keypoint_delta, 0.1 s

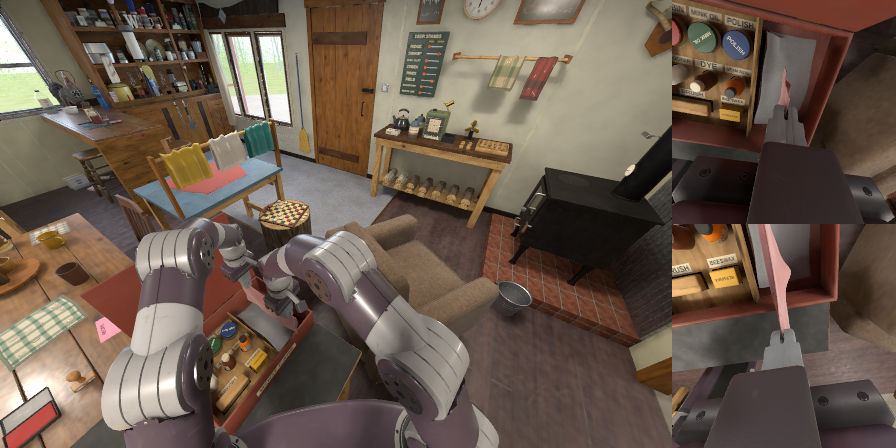R -151 653 363, 0 100 -1, 53 0 85, 2. L -310 651 471, -3 100 2, 52 0 85, 3. Base. Camera 894, 0 63 77, 100 0 0

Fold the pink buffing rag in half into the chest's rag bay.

R479503504500500504495500496 L481503501496501508492501500 B500500500
